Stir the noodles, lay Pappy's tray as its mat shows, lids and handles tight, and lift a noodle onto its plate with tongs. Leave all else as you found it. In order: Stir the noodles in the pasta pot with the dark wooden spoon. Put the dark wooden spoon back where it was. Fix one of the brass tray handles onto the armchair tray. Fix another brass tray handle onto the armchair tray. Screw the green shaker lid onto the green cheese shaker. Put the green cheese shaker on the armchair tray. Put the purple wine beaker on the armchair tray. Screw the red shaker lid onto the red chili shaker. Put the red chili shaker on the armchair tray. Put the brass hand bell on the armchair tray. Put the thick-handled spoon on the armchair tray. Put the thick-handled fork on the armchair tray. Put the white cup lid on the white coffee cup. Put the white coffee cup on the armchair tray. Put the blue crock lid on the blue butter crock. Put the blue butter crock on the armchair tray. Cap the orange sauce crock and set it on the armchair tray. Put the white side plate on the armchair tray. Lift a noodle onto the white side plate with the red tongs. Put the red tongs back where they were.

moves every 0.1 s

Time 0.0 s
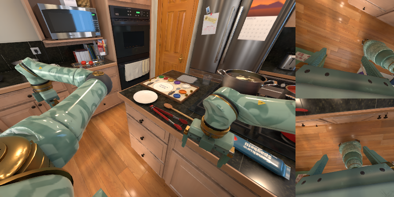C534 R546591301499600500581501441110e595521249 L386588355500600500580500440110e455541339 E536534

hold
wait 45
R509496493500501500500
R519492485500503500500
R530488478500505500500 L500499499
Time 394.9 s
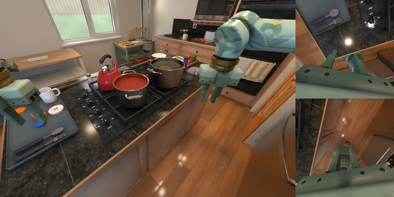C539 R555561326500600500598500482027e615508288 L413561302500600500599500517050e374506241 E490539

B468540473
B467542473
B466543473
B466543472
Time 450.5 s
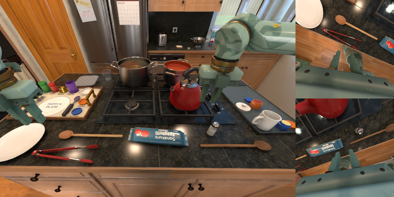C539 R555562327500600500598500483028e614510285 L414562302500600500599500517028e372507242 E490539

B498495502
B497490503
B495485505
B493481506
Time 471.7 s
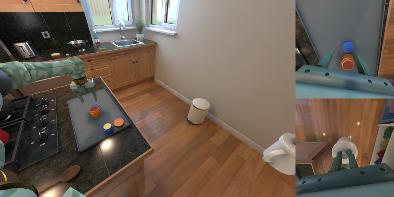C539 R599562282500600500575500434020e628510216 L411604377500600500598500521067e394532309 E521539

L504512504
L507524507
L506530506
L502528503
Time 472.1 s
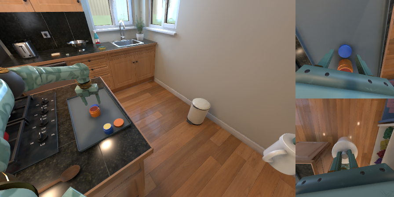C539 R599562282500600500575500434020e628510216 L414612379500600499598500521067e398535312 E521539

L500523500
L500517499
L500509499
hold
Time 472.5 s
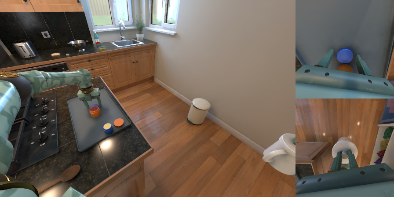C539 R599562282500600500575500434020e628510216 L414620380500600500598500521067e400539313 E521539

hold
L499500499500500500460
L499500500500500500460
L500499500500500500460
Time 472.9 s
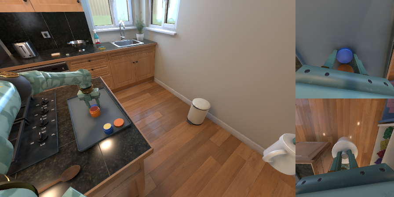C539 R599562282500600500575500434020e628510216 L414620380500600500598500521047e400539313 E521539

L500499500500500500490
L500499499500500500490
L500500499500500500490
hold
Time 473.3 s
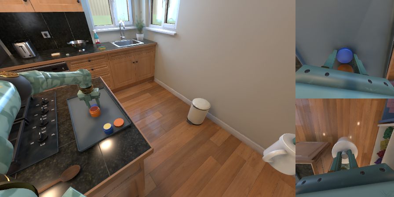C539 R599562282500600500575500434020e628510216 L414620380500600500598500521047e400539313 E521539

hold
hold
hold
hold
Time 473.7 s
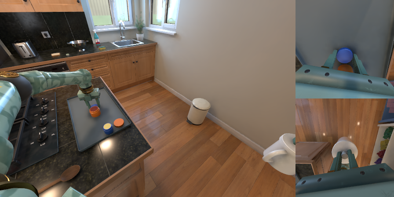C539 R599562282500600500575500434020e628510216 L414620380500600500598500521047e400539313 E521539

L500489500
L500478500
L500465499
L501457497
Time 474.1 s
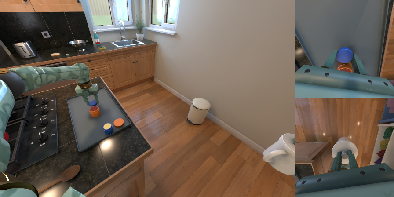C539 R599562282500600500575500434020e628510216 L414610380500600500598500521047e398536312 E521539

L506455492
L513460484e487480489
L523475474
L531490465
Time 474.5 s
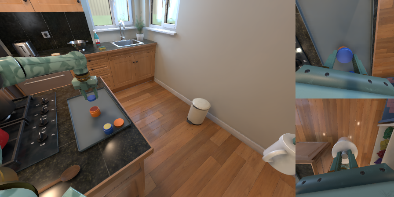C539 R599562283500600500575500434020e628510216 L421596372500600501598500521047e392528307 E521539

L534503461
L534509460
L534511460
L534511460
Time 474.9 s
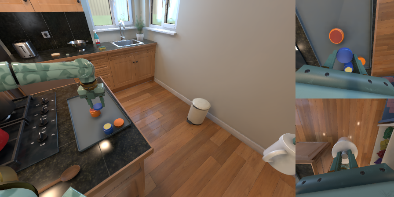C539 R599562282500600500575500434020e628510216 L435599356499600501598500521047e387529302 E521539

L532510462
L529509466
L522507475
L514505483
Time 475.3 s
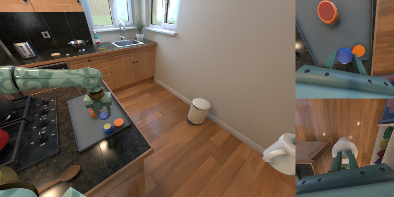C539 R599562282500600500575500434020e628510216 L445602344500600500598500521047e387529302 E521539

L507503491
hold
hold
hold
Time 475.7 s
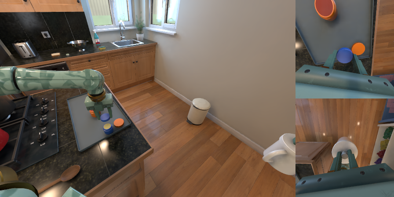C539 R599562282500600500575500434020e628510216 L446603342500600500598500521047e387530303 E521539

L503503491
L506508483
L506513481
L505515485
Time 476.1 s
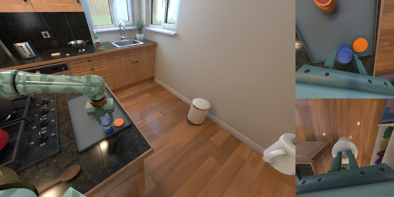C539 R599562283500600500575500434020e628510216 L448607336500600500598500521047e387531302 E521539

L503513491
L501511497
L500509499
L499507500
